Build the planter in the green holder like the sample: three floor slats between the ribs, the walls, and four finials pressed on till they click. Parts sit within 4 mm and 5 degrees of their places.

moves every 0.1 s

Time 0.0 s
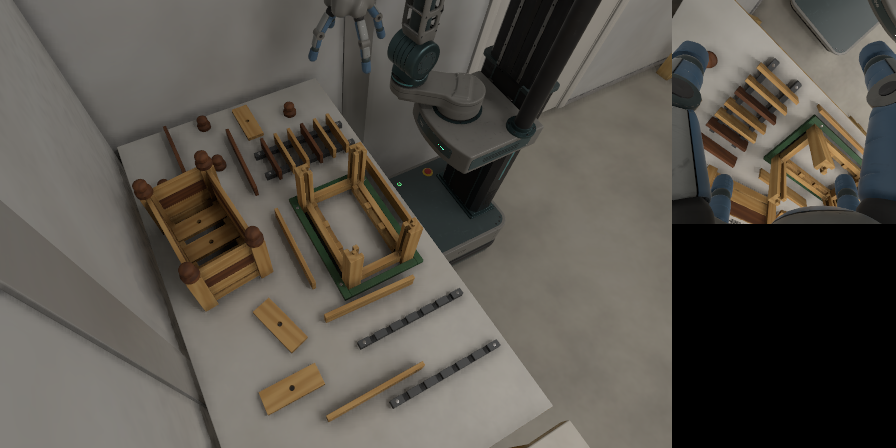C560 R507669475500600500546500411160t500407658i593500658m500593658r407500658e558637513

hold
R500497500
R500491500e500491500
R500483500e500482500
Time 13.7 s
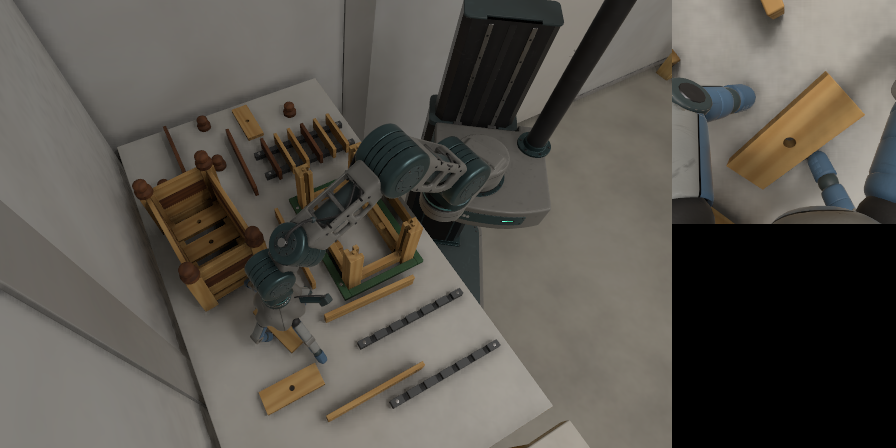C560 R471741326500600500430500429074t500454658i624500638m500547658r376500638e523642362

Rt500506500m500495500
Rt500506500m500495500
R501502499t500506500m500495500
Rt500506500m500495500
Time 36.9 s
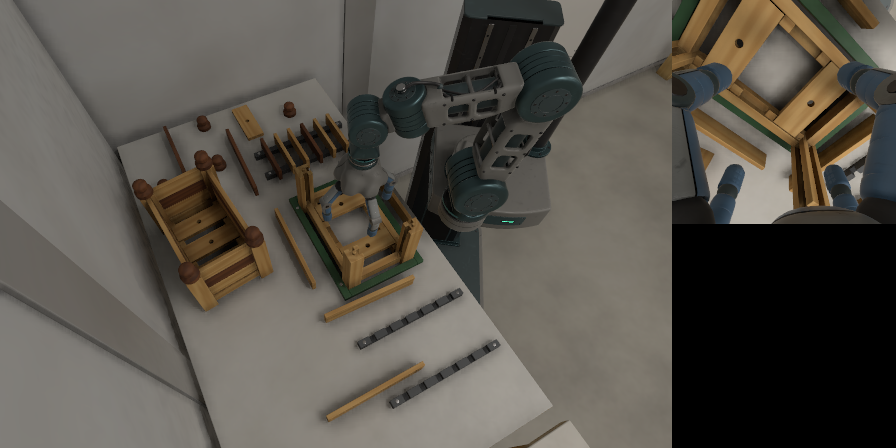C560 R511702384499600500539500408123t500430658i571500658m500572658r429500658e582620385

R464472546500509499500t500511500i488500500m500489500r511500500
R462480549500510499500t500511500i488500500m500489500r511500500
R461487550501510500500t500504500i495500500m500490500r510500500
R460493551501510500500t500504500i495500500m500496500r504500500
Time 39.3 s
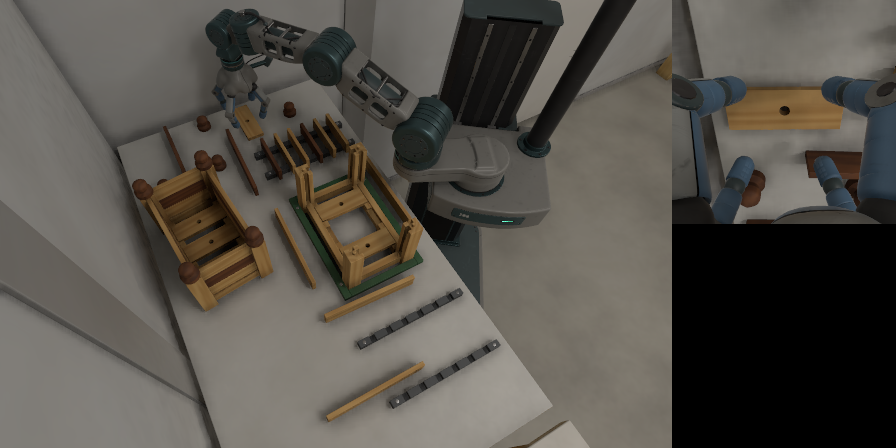C560 R432730482500600500472500404094t500443658i557500658m500557658r443500658e496658448

hold
hold
R501507500
R501514500
R501518500
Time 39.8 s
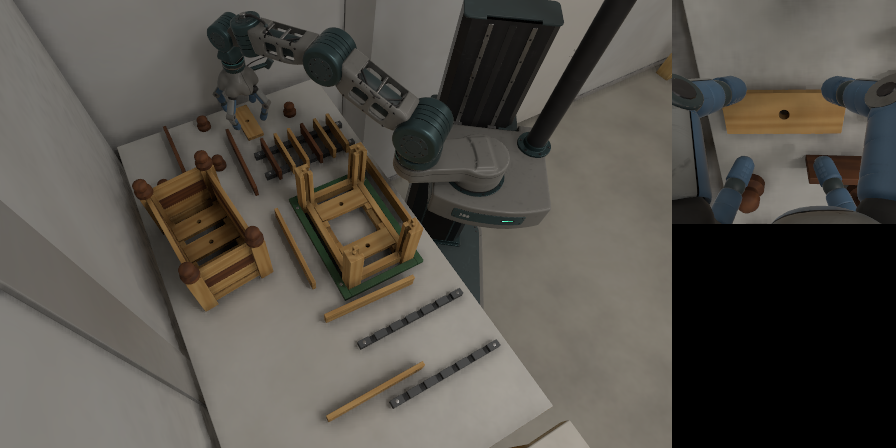C560 R433733482500600500472500404094t500443658i557500658m500557658r443500658e496658448

R500519500
R500518500
R500514500
R500508500
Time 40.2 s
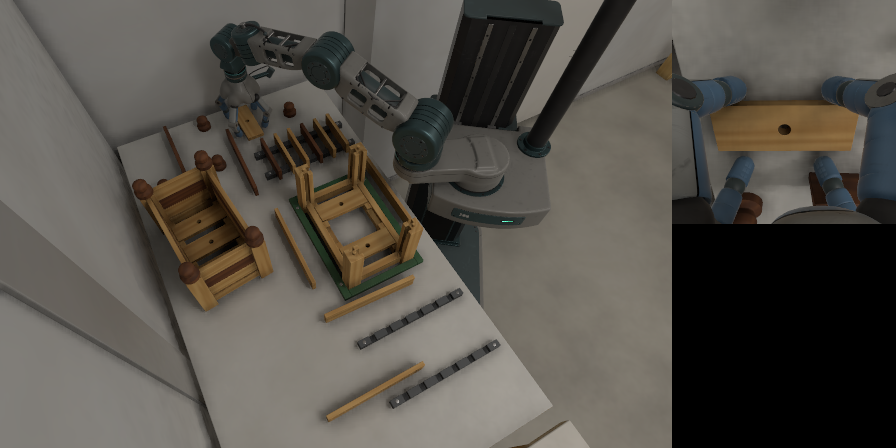C560 R433740482500600500472500404094t500443658i557500658m500557658r443500658e496661449

hold
hold
Rt500505500i495500500m500495500r505500500
hold
Rt500505500m500495500r505500500
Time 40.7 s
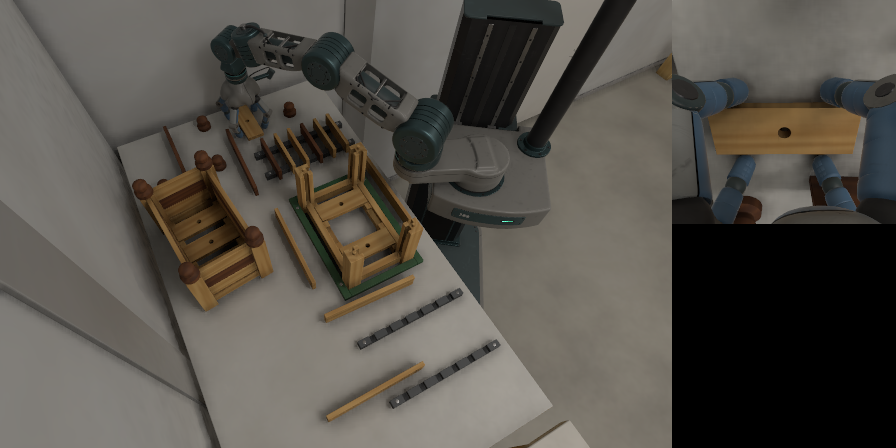C560 R433741482500600500472500404091t500445658i555500658m500555658r445500658e495661448

Rt500505500i495500500m500495500r505500500
Rt500505500i495500500m500495500r505500500
Rt500505500i495500500m500495500r505500500
Rt500506500i495500500m500495500r505500500
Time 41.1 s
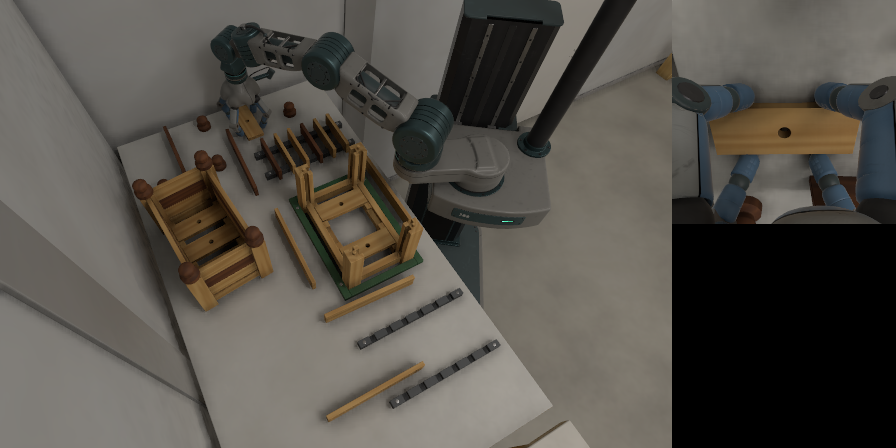C560 R433741482500600500472500404077t500452658i549500658m500549658r452500658e495661448

Rt500506500i495500500m500494500r506500500
Rt500500499i495500500r501500500
R500501499t500505498i493500498m500492498r508500498
Rt500516495i478500493m500477493r524500493
R500501500t500526492i464500487m500464486r538500486
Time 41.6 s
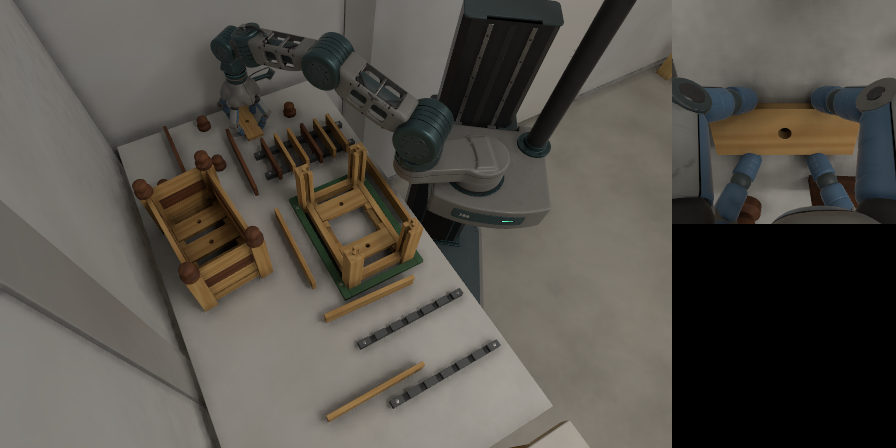C560 R433741481500600500472500404070t500456657i545500657m500545657r455500657e495661448

Rt500527490i461500484m500460483r540500483
Rt500526491
hold
R500500501t500524492
hold
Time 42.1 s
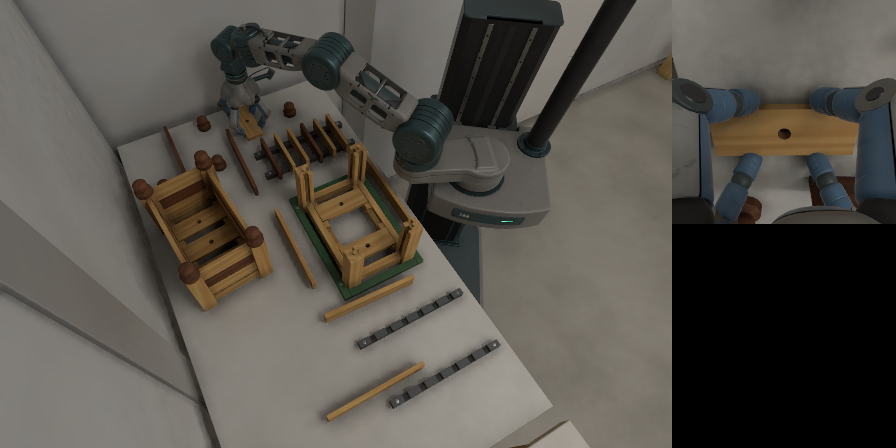C560 R433741482500600500472500404067t500458656i544500657m500544657r456500657e495661449

hold
R500494500
R500487500
R501480499
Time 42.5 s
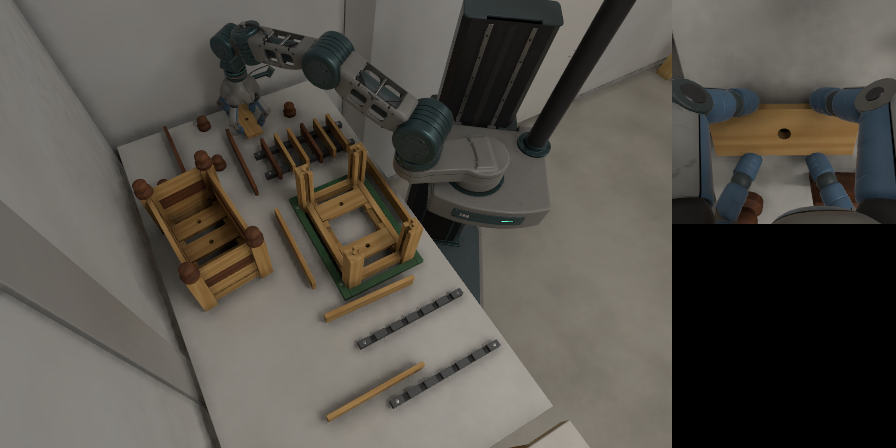C560 R433738482500600500472500404068t500457656i544500657m500544657r455500657e496660448

R503476497500501500500
R508468491500505500500
R514460482500508500500
R522456471500513499500
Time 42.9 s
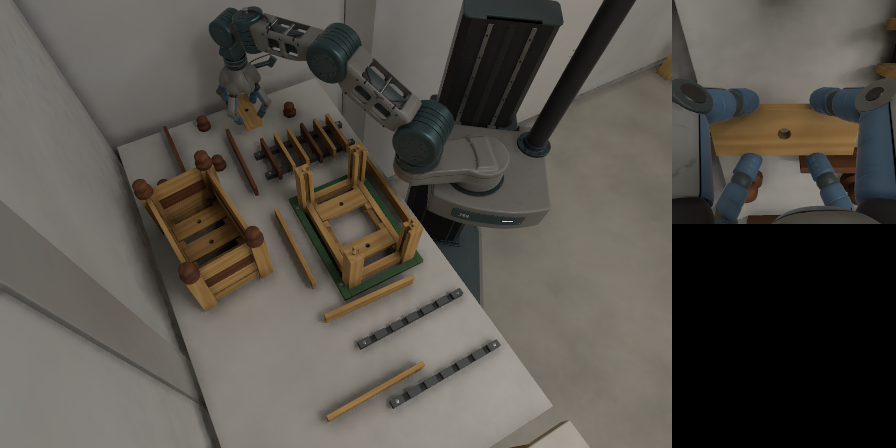C560 R436725478499600500466500406068t500457656i544500657m500544657r455500657e500652444

R529458464500517499500
R533463460500519499500
R535467457500520499500
R537471455500521499500
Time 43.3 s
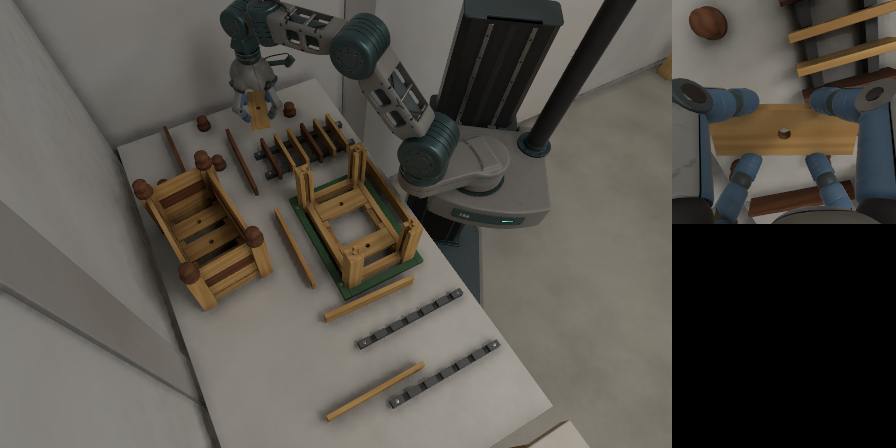C560 R447711464499600501445500416068t500457656i544500657m500544657r455500657e513636428

R538474454499522499500
R539477453499523499500
R539480453500523499500
R539483452500523499500
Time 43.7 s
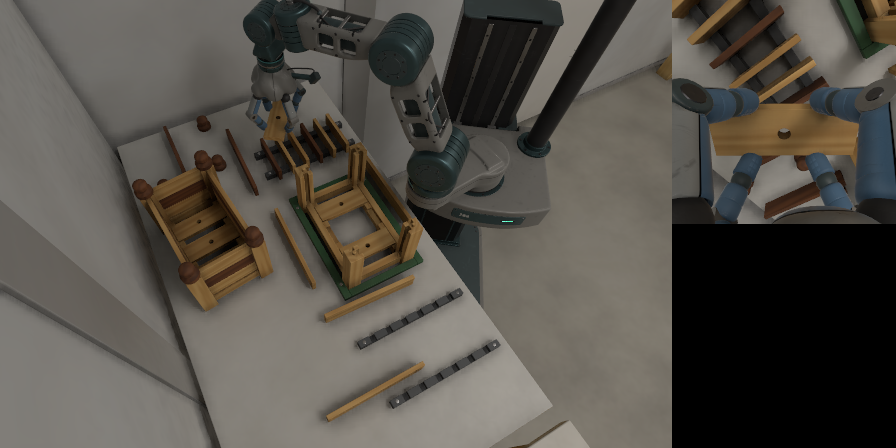C560 R466699443499600501419499442068t500457656i544500657m500544657r455500657e531626411

R540485451499523499500
R541489451499524498500
R541492450499524498500
R540497450500524499500
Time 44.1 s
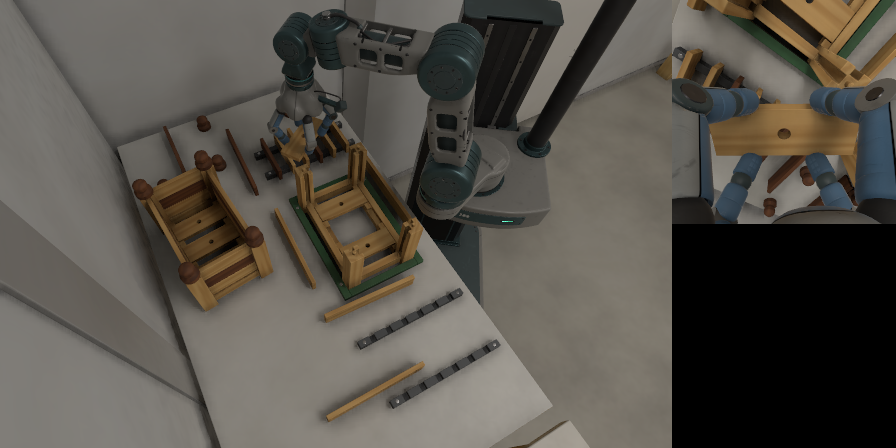C560 R483694422499600501404500473068t500457656i544500657m500544657r455500657e550621397

R540501450500524499500
R541507450499524499500
R540513452499523499500
R536523456500521499500m499461483r540500483
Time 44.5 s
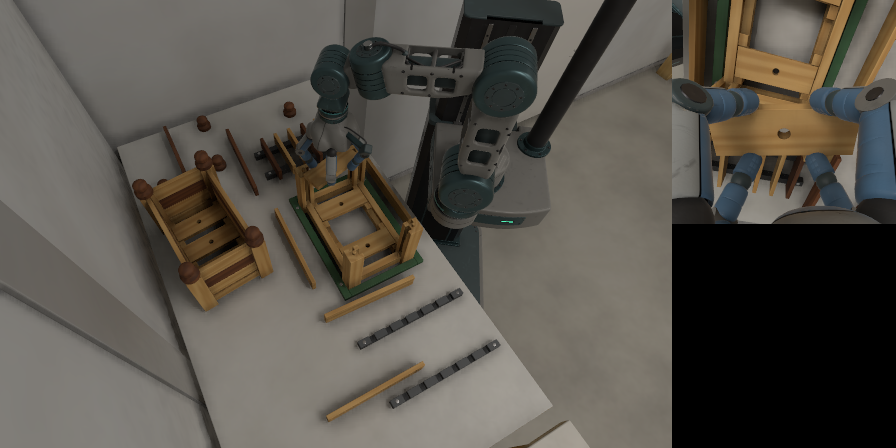C560 R498696404499600501400499504068t500457656i544500657m500544657r455500657e570619387

R532533461500519499500m499461483
R524545470499514500500m499461483
R516553480499509500500m499461483
R508550491m498461483
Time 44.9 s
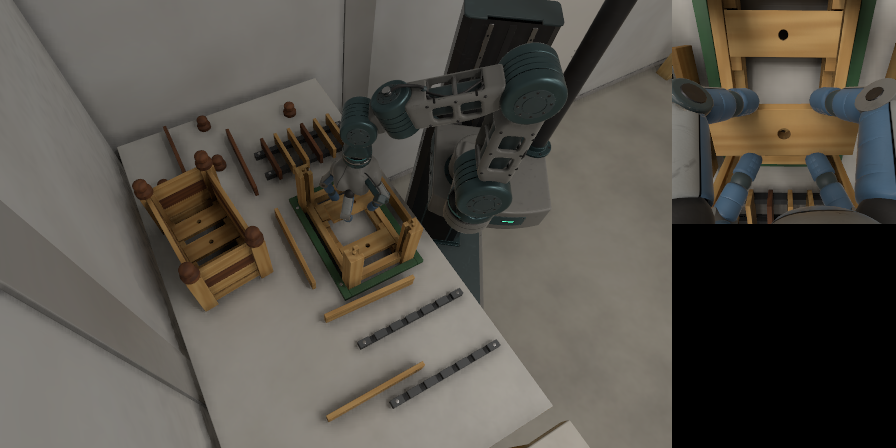C560 R511715389500600501405500530068t500457656i544500657m500544657r455500657e576619384

R502542497500501500500m498461483
R500531500m498461483
R500521500m498461483
R500511500t500524492m498461483
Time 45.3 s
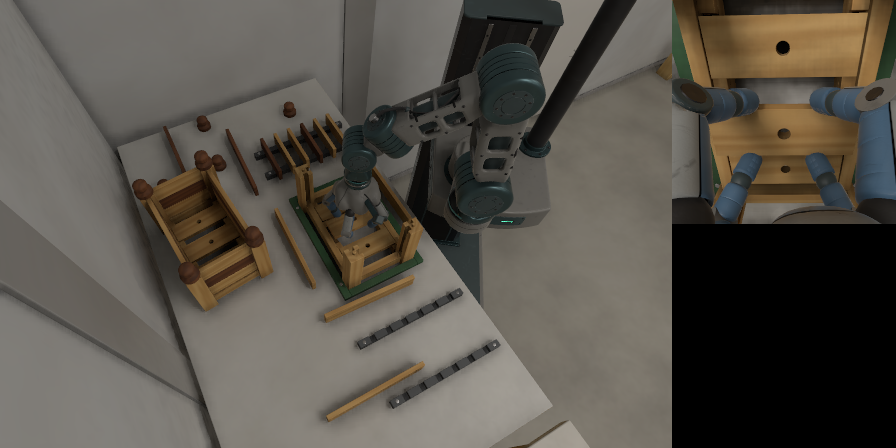C560 R512730388501600501405500531068t500457656i544500657m500544657r455500657e568620384

Rm498461483
Rm498461483
Rm498461483
Rm498461483
R500502500m498461483
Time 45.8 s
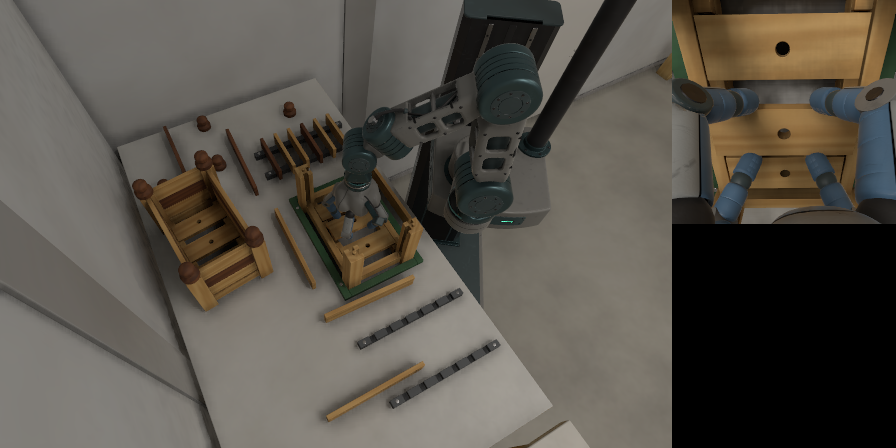C560 R512730388500600501405500531068t500457656i544500657m500544657r455500657e568620384

R500505500m498461483
R500507500m498461483
R500507500m498461483
R500507500m498461483
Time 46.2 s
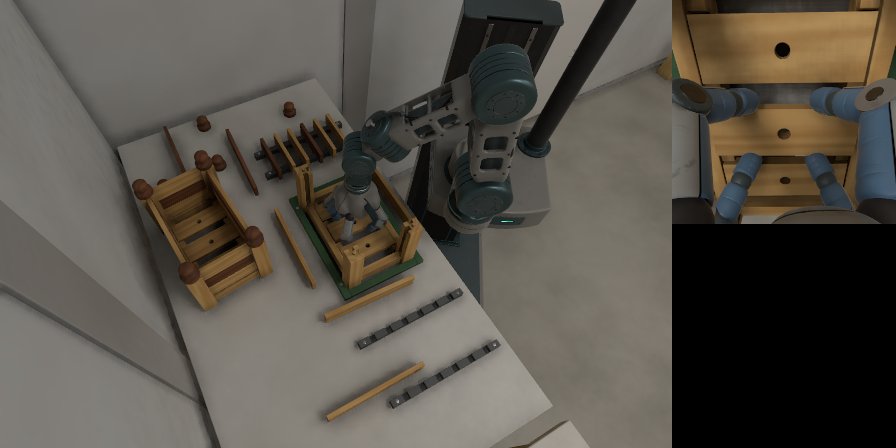C560 R512733388500600501405500531068t500457656i544500657m500544657r456500657e566620384

R500507500m498462483
R500508500m498462484
Rm498462484
Rm498463485
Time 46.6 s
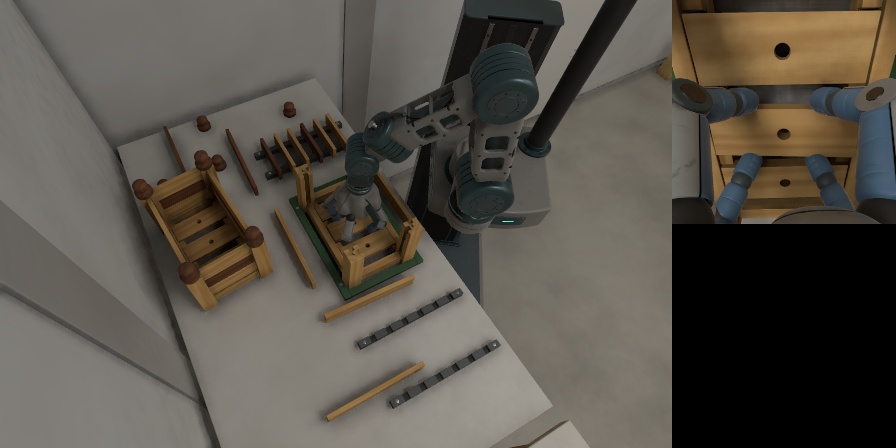C560 R512734388498600500405498531067t500457657i544500657m500543656r456500657e566620384

Rt500526490r539500483
hold
R500504500
R500500500
R500495500
R500492500
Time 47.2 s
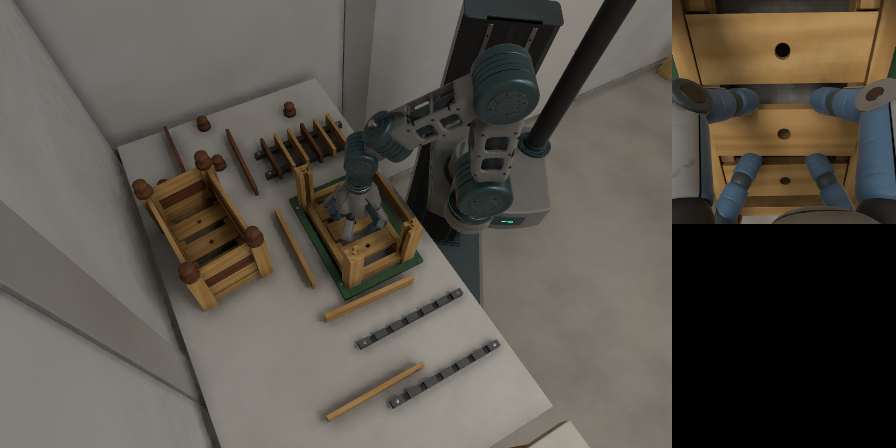C560 R512733388499600501405499531068t500457656i544500657m500544657r455500657e567620384

R500490500
R500493500
R500497500
hold
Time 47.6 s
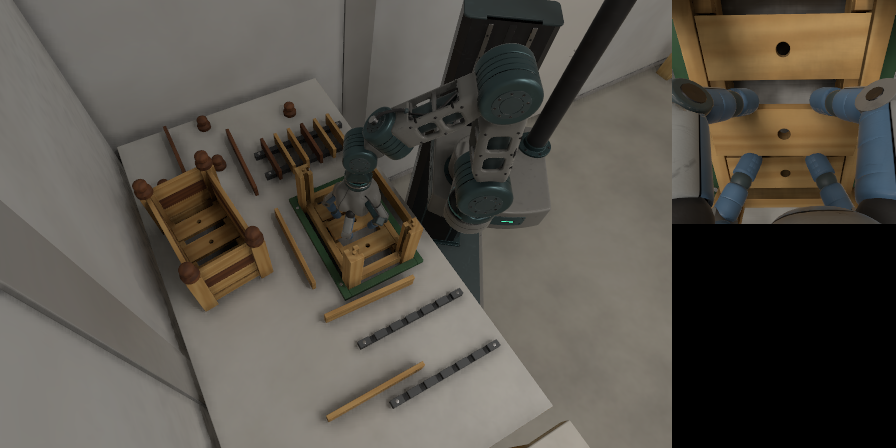C560 R512730388500600501405500531068t500457656i544500657m500544657r455500657e568620384

hold
hold
R500504499
R501507498
R501508499
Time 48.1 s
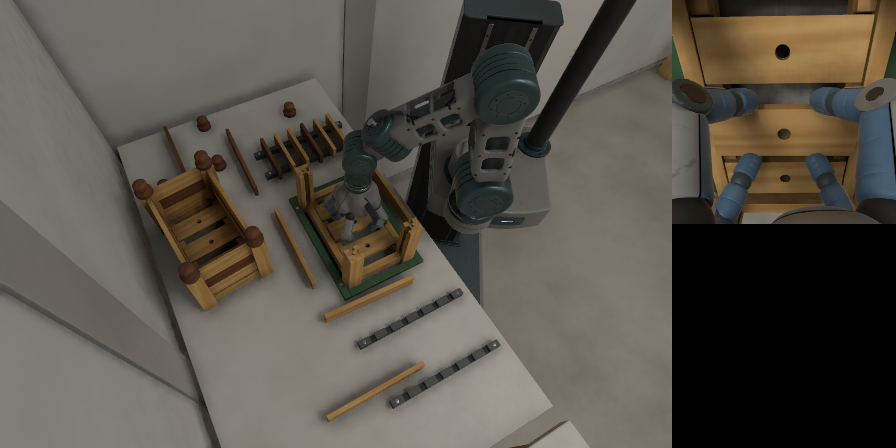C560 R512732387500600501405500531068t500457656i544500657m500544657r455500657e567620384

R500507500
R499507500
R499508500t500525491m500461483
R500507500
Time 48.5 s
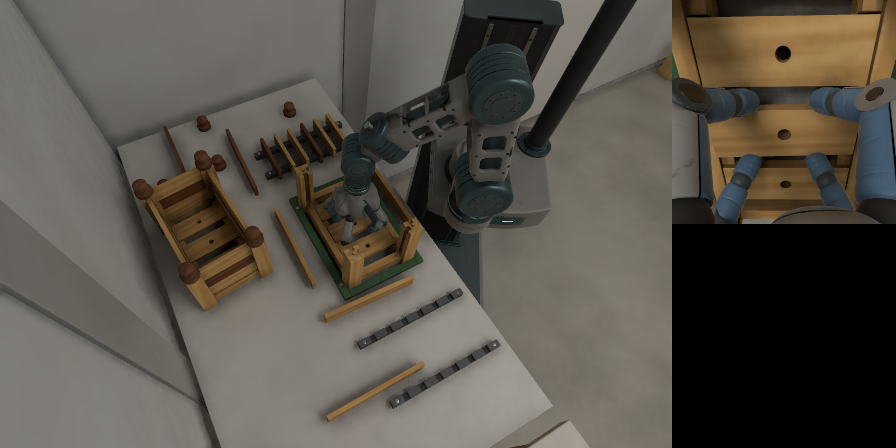C560 R512734387502600501405502531067t500458656i544500657m500544657r455500657e565620384

R500506500
hold
hold
R500500500
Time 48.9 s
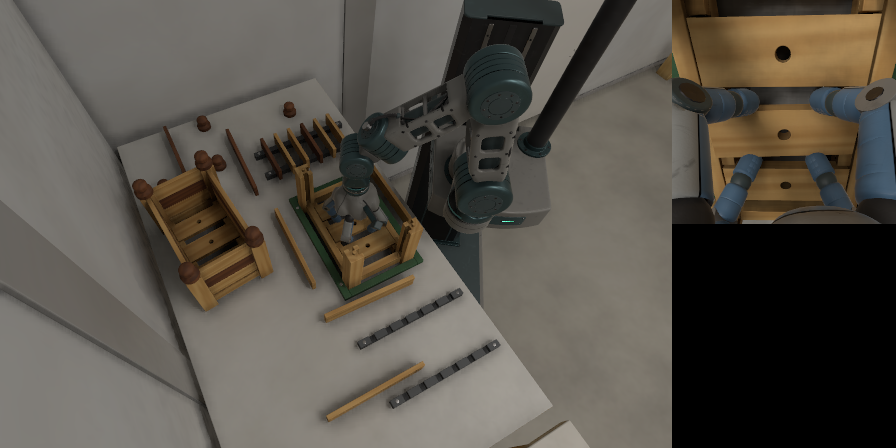C560 R512734387503600501405502531067t500458656i544500657m500544657r455500657e564621384

R500495500
R500492500
R501489500
R500492500
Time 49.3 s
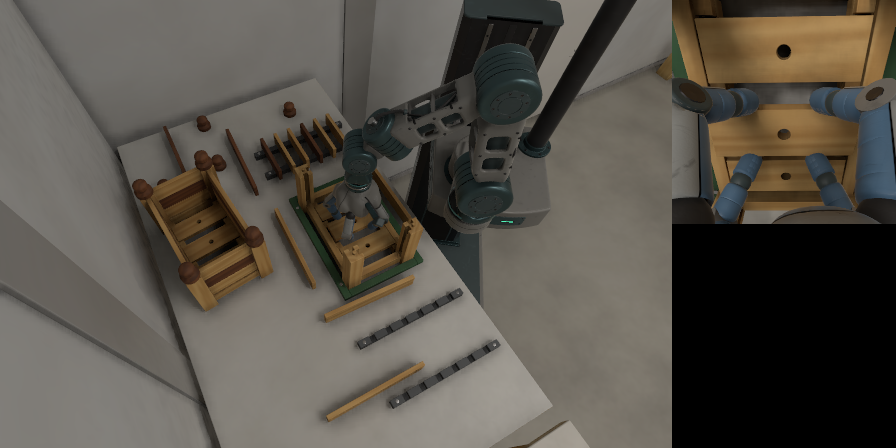C560 R512730387500600501405500531067t500457656i544500657m500544657r455500657e568620384

hold
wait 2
Rt500524492i462501484r539501484
R501502500
R500506499
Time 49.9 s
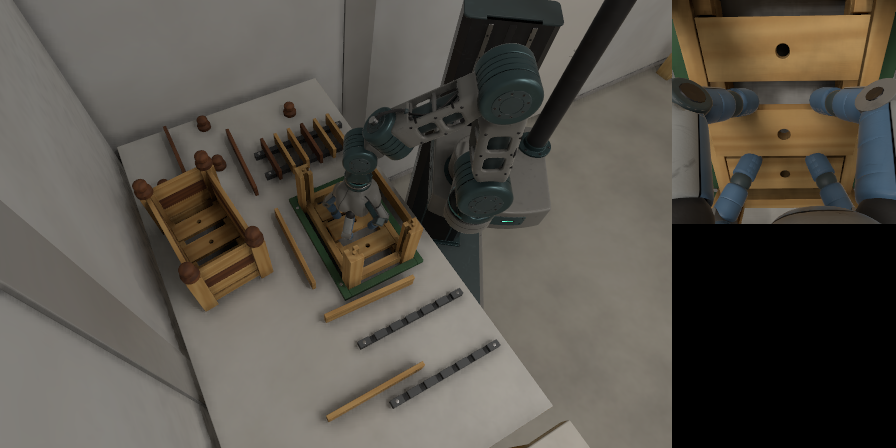C560 R512730387500600501405500531068t500457656i544500657m500544657r455500657e568620384

R500508499
R500508500i462501484r539501484
R500507500i462501484r539501484
R500507500i462501484r539501484
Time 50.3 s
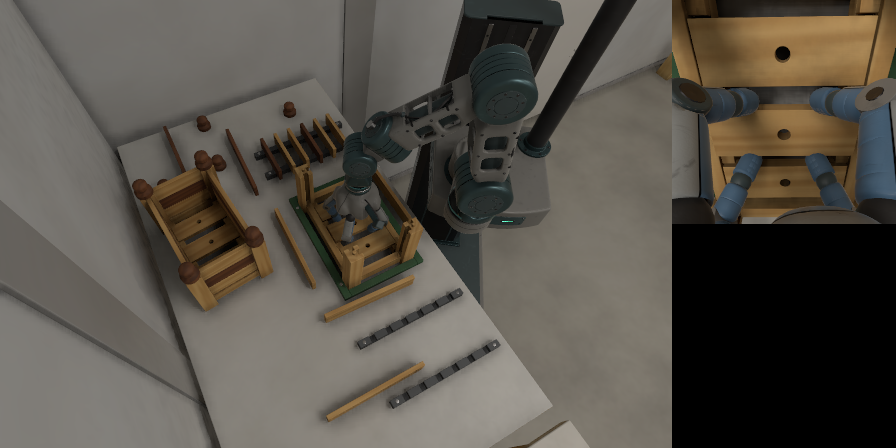C560 R512733387500600500405500531068t500457656i544500657m500544657r455500657e566620384

R500508500i462501484r539501484
hold
hold
R500502500
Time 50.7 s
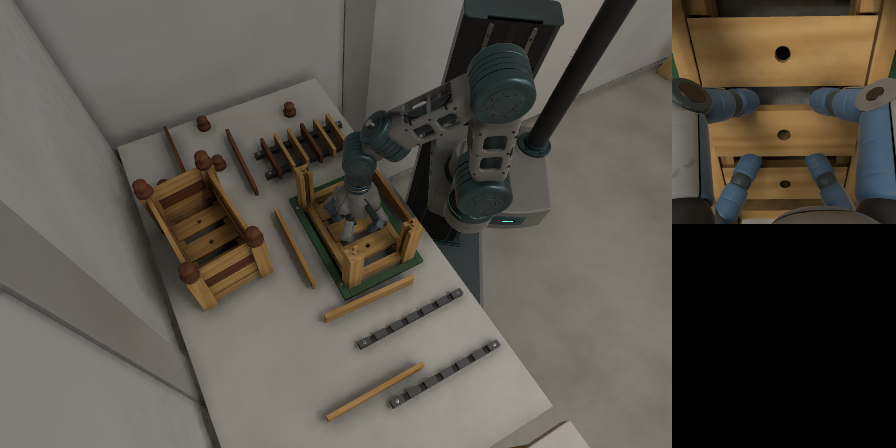C560 R512733387501600499405501531067t500458656i543500656m500544657r455500657e565620384

R500497500
R500493500
R500490500
R500492500
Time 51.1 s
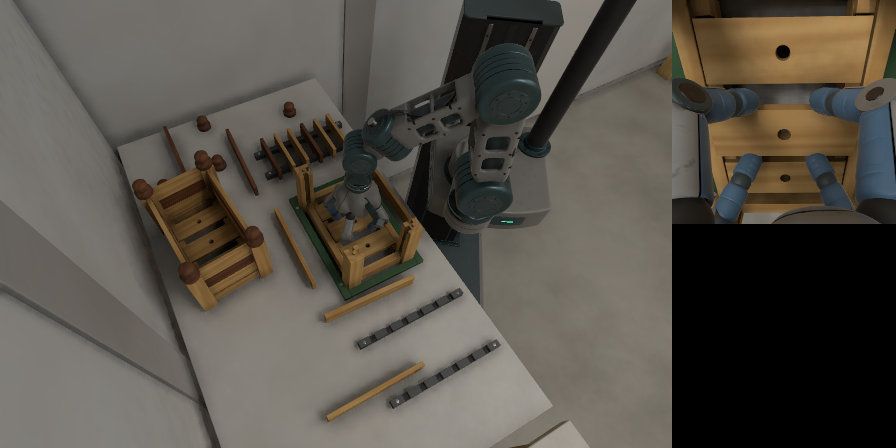C560 R512731387500600500405500531068t500457656i543500656m500544657r455500657e568620384

hold
hold
hold
R500504500
R500507500
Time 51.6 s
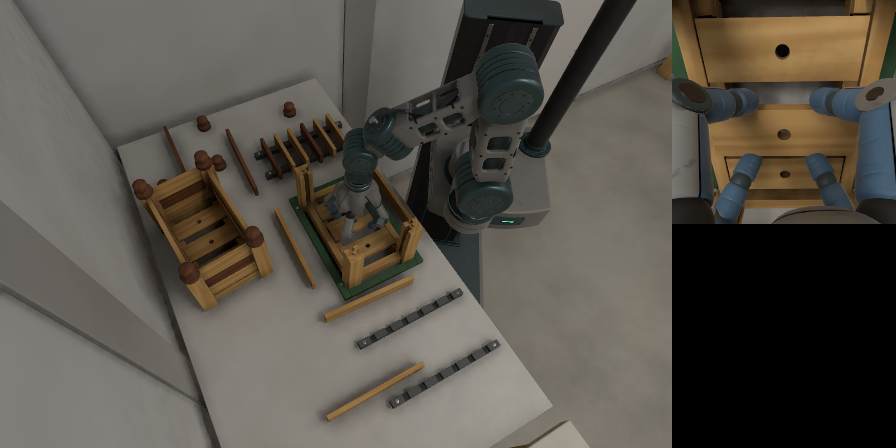C560 R512730387500600501405500531068t500457656i543500656m500544657r455500657e568620384

R500508500
R500508500
R500507500
R500507500
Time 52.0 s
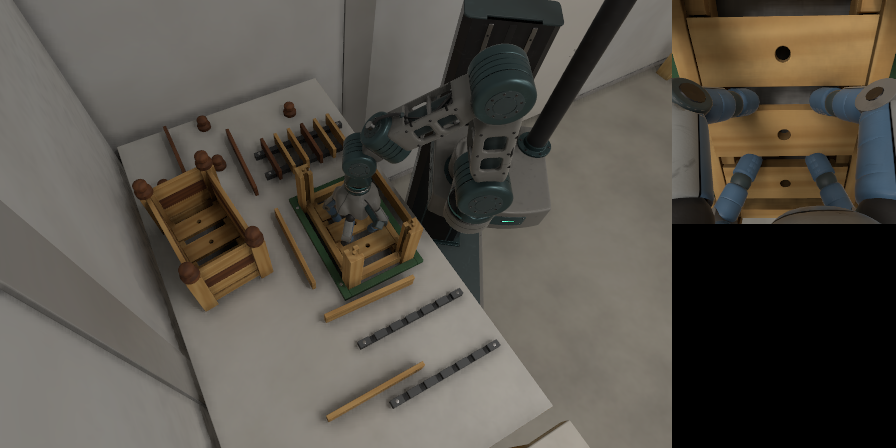C560 R512734387501600501405501531068t500458656i543500656m500544657r455500657e565620384

hold
hold
hold
R501500499
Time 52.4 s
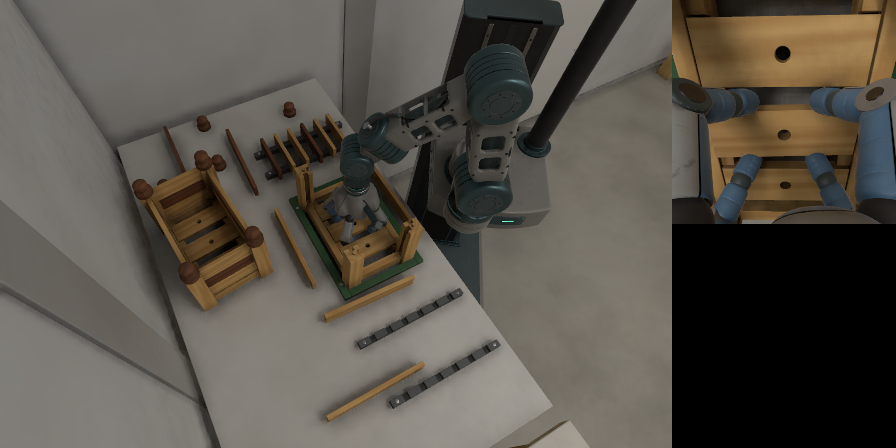C560 R512734387502600501405502531067t500458656i543500656m500544657r455500657e564621384

R501495499
R501491500
R500489500
R500493500
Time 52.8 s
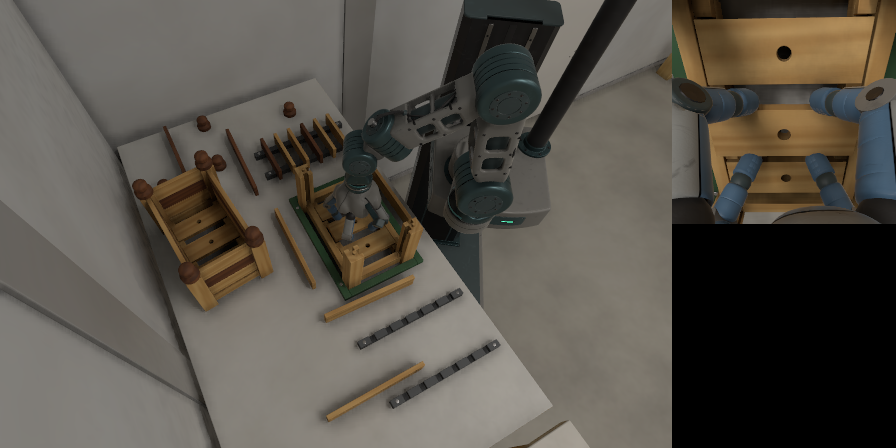C560 R512731387501600501405501531068t500457656i543500656m500544657r455500657e568620384

hold
R500500500
hold
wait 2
R500503500
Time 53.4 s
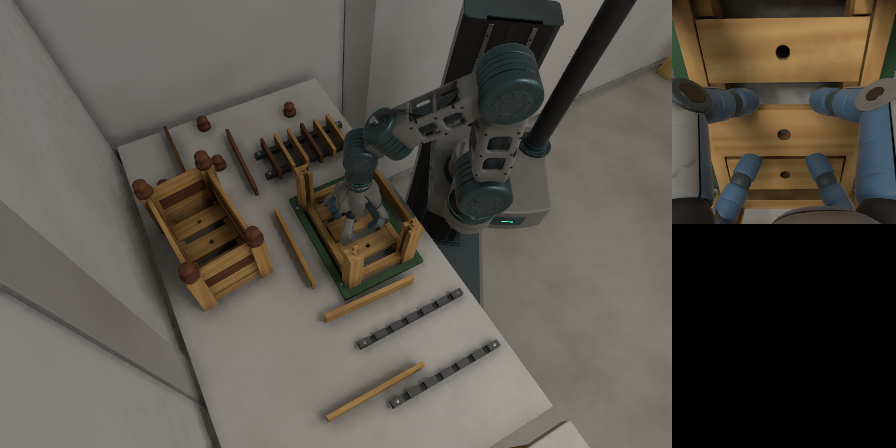C560 R512730387500600501405500531068t500457656i543500656m500544657r455500657e568620384

R500507500
R500508500
R500507500
R500507500
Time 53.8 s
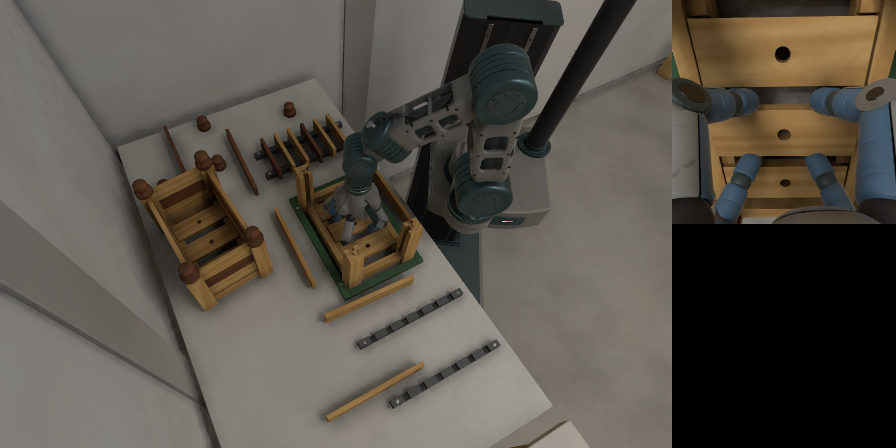C560 R512733387500600501405500531068t500457656i543500656m500544657r455500657e566620384

R500507500
R500507500
R500507500
hold
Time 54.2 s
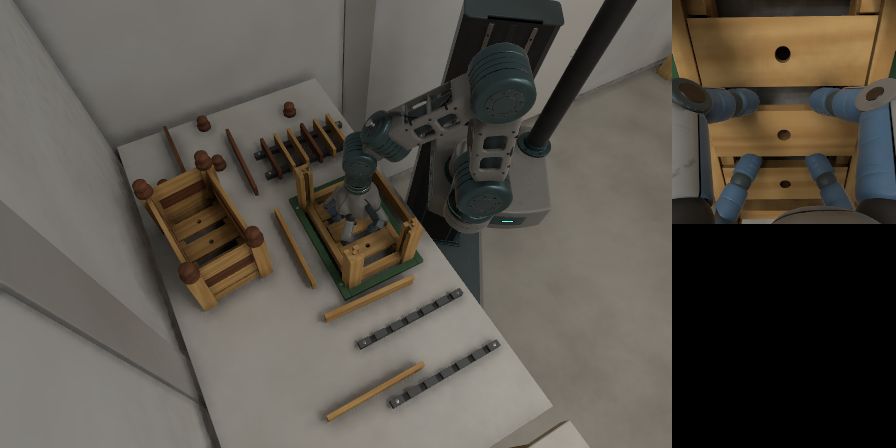C560 R512733387500600500405500531067t500458656i543500656m500544657r455500657e565620384

hold
R500502500
R500497500
R500493500
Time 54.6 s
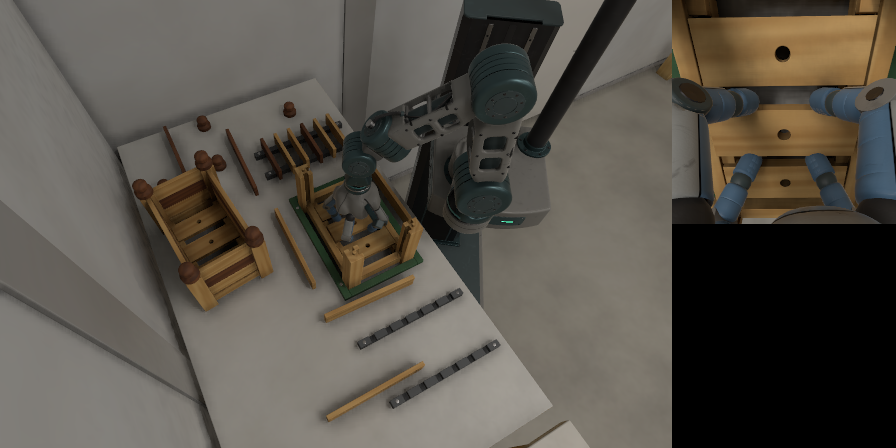C560 R512733387501600500405501531068t500457656i543500656m500544657r455500657e566620384

R500490500
R500492500
R500497499500499500500
hold
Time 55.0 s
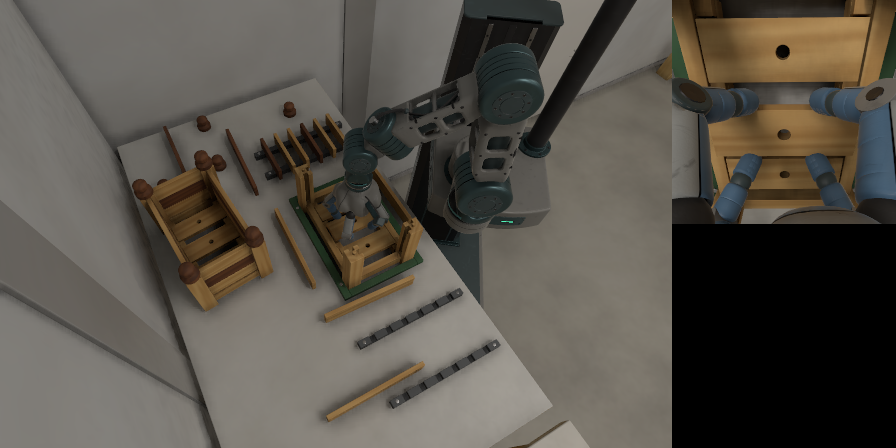C560 R512730387500600500405500530068t500457656i543500656m500544657r455500657e568620384

hold
hold
R500503500
R500507500
R500509500
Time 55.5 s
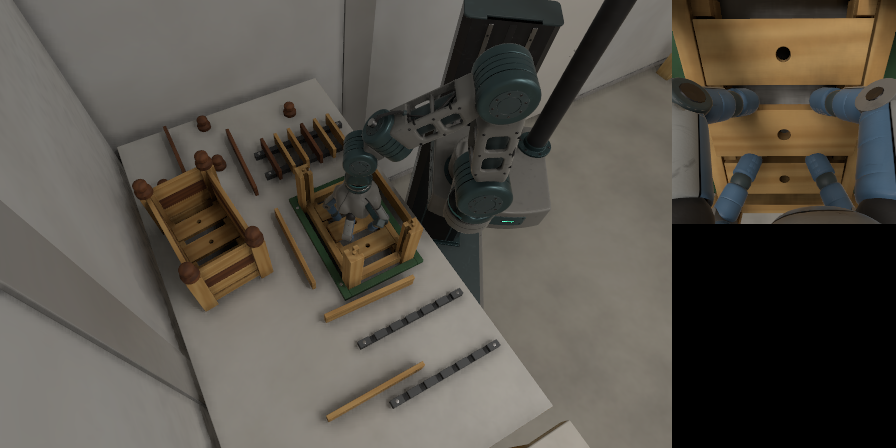C560 R512732387500600500405500530068t500457656i543500656m500544657r455500657e567620384

R500508500
R500507500
R500507500
R500507500
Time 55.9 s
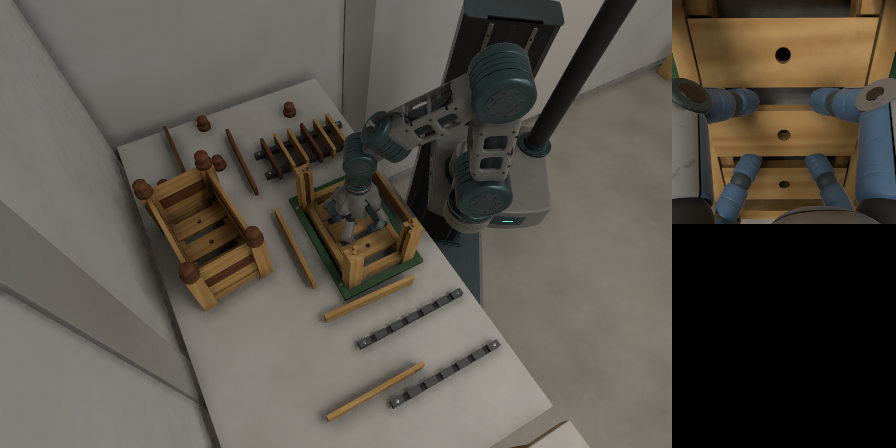C560 R512733387500600500405500530067t500458656i543500656m500544657r455500657e566620384

R500507500
hold
hold
R500502500
R500497500
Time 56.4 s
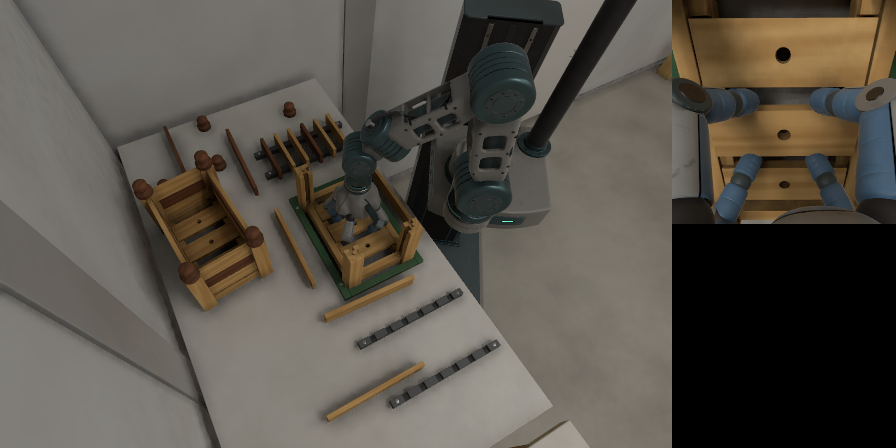C560 R512733387501600499405501530068t500457656i543500656m500544657r455500657e566620384

R500493500
R500489500
R500492500
hold
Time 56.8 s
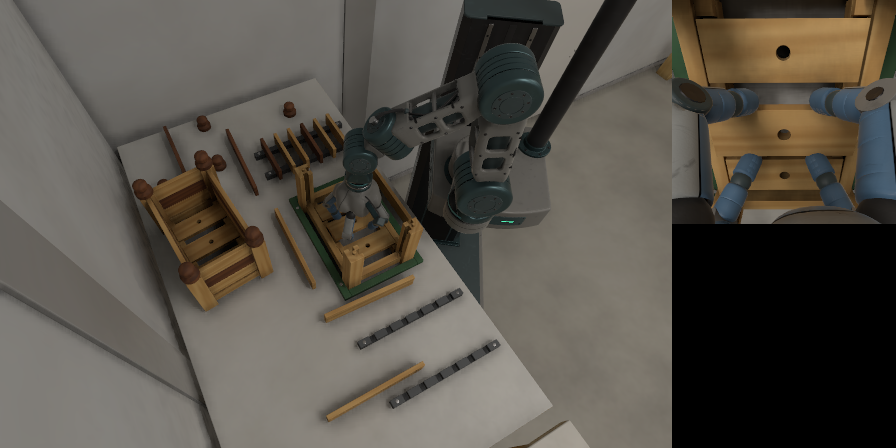C560 R512730387500600500405500530068t500457656i543500656m500544657r455500657e568620384

hold
R500504501
R500507501
R499506501
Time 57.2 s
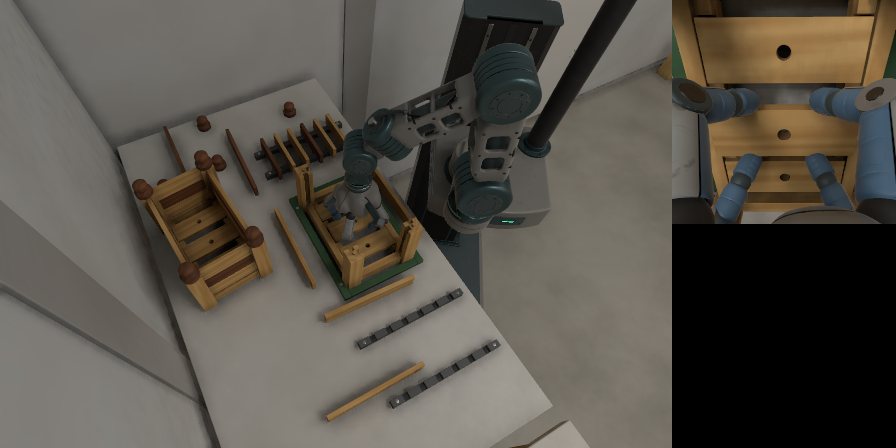C560 R512732387500600500405500530068t500457656i543500656m500544657r455500657e567620384

hold
hold
hold
R500502500
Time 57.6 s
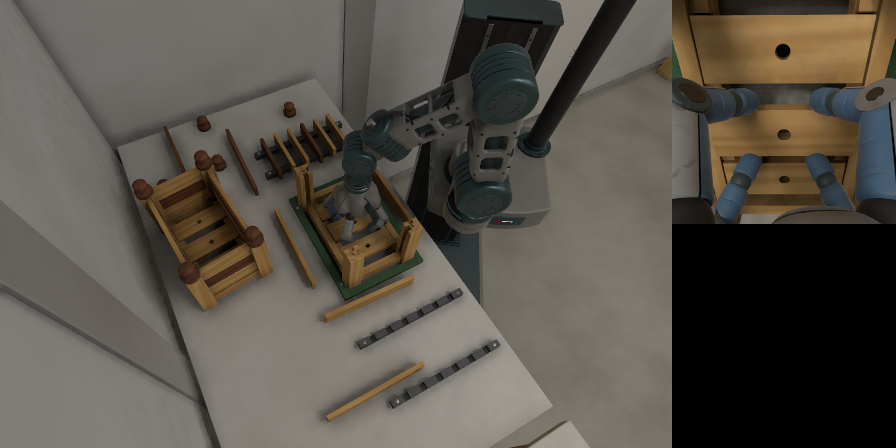C560 R512732388500600500405500530068t500457656i543500656m500544657r455500657e567620384

R500505500
R500507500
R500507500
hold
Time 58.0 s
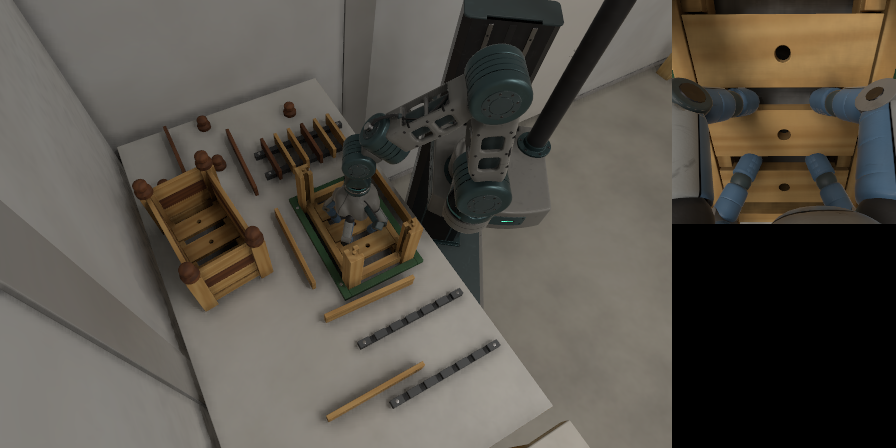C560 R512735388500600500405500530068t500457656i543500656m500544657r455500657e565621384

R500501501
hold
R500501500
R500501500
Rt500513497i480500494m500480494r521500494
Rt500499500i501500500m500501500r500500501
Rt500498500i502500500m500502500r498500500
Rt500496500i504500500m500504500r496500500
